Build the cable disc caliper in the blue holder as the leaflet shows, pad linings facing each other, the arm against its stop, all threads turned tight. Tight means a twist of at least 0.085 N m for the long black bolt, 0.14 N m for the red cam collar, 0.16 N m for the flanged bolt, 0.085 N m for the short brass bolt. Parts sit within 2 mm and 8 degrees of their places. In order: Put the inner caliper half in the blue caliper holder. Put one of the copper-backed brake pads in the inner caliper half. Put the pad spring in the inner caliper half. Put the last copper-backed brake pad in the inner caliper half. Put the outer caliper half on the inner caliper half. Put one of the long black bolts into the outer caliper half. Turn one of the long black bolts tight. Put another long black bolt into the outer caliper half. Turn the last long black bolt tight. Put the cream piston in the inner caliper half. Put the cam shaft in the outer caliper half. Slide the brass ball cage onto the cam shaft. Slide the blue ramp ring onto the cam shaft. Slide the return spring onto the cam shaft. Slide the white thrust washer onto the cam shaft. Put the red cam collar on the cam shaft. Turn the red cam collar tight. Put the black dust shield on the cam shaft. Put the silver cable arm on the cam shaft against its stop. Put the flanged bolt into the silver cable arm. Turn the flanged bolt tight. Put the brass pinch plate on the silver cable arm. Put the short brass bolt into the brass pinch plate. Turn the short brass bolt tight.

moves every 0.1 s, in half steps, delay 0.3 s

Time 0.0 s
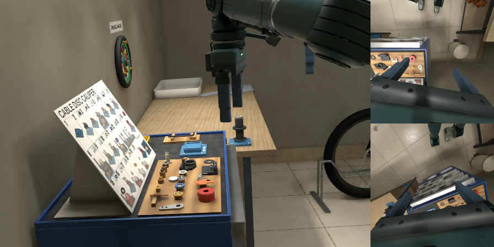C516 R580551540500600499471499404110e643501579 L518558460500600499470500405110e551516394

hold
B504498503
B513495512
B526490523
B539485534
B549481542
B555479548
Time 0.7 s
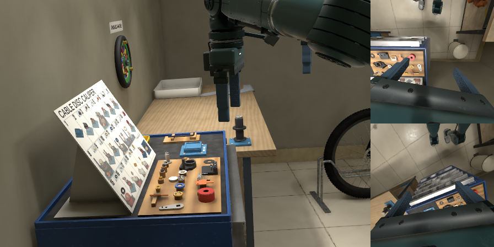C516 R576551540499600499473499404110e640501580 L516558459500600500472500404110e550516394

B557478550
B556479550
B553480547
B545483540
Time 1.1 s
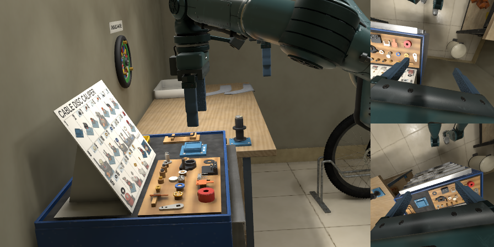C516 R547551544500600499486499401110e609501591 L498558457500600499485499401110e542516396

B535487531
B523491521
B510496509
hold
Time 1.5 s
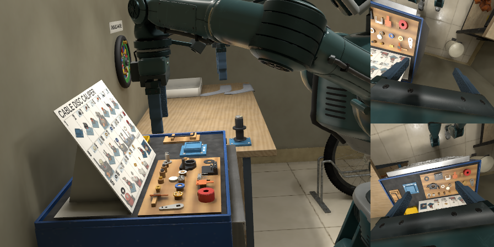C516 R518551544500600499499499400110e571501599 L481559451500600500498500400110e532516396

hold
hold
hold
hold
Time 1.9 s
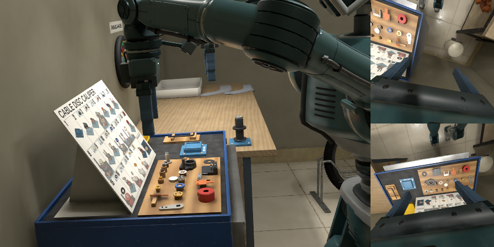C516 R513551543500600499502499400110e561501600 L478558449500600500501500400110e530516396

hold
hold
L523500496
L546500493
L574500488
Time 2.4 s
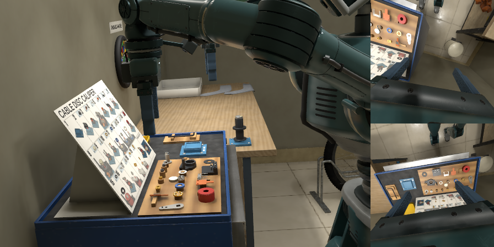C516 R513551543500600499502499400110e561501600 L478558449500600500501500400110e530516396

L589498485
L598500483e547496448
L601500484e550496451
L599500485e548500455
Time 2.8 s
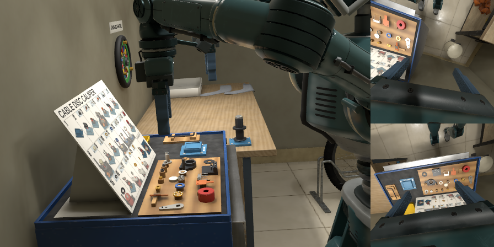C516 R513551543500600499502499400110e561501600 L487558448500600500501500400110e534515390

L594500484e543502464
L575500487
L553500492
L526500497
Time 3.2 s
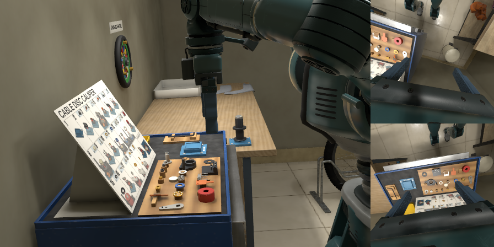C516 R513551543500600499502499400110e561501600 L508558444500600500501500400110e544515379

L507500499
hold
L500500500
hold
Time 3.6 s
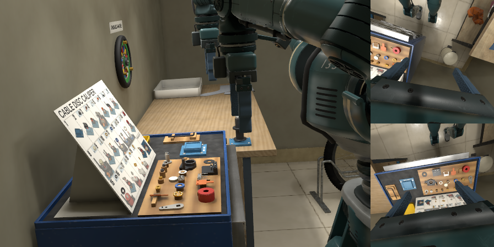C516 R513551543500600499502499400110e561501600 L520558442500600500501500400110e550516375

R500500503
R497498513498504501500
R494494524497510503500
R493492535495514504500e528506518
R493492548494518505500e538510523
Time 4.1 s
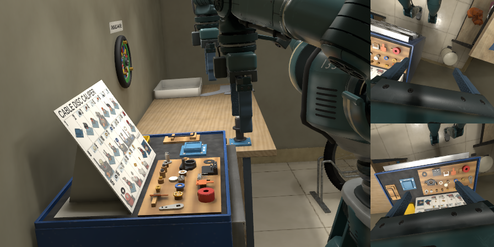C516 R513551544500600499502499400110e561501600 L520558442500600500501500400110e550516375

R492492559492520506500e543518529
R493494566488524507500e547526534
R493496573485526507500e550534539
R497502578485526507500e550544539
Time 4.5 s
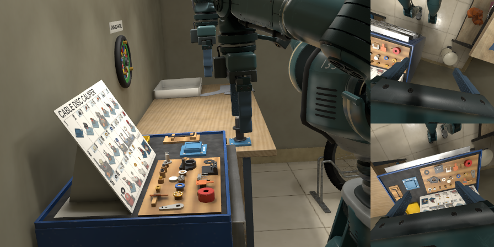C516 R512550551497600496492496400110e566503604 L520558442500600500501500400110e550516375

R500510578482526507500e549554540
R500520575478526505500e545564538
R499530568476524502500e538572536
R498540557474520500500e527580532
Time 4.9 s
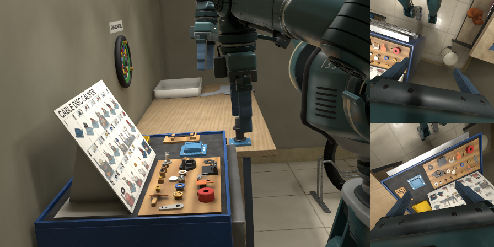C516 R510549566490599486475484405110e577511612 L520558442500600500501500400110e550516375

R493550542472516500500e517584527
R488556526473512499500e505590522
R482560507475506498500e490592516
R477562488476500496500e476586509
